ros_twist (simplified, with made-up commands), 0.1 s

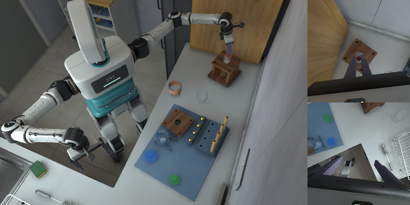R 429 -272 1095, 0 0 -100, 0 -100 0, 128. L 243 761 1010, 12 20 -97, 86 -51 0, 17. Base. Camera 981 -167 2198, -49 23 -84, 55 83 -10

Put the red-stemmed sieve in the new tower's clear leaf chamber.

right_twist: {linear: {x: 0.000, y: 0.000, z: 0.000}, angular: {x: 0.00, y: 0.00, z: 0.00}}
right_gripper: {position: 0.128}
left_twist: {linear: {x: 0.002, y: 0.000, z: -0.099}, angular: {x: 0.00, y: 0.00, z: 0.00}}
left_gripper: {position: 0.011}
cmd_vel: {linear: {x: 0.000, y: 0.000}, angular: {z: 0.00}}
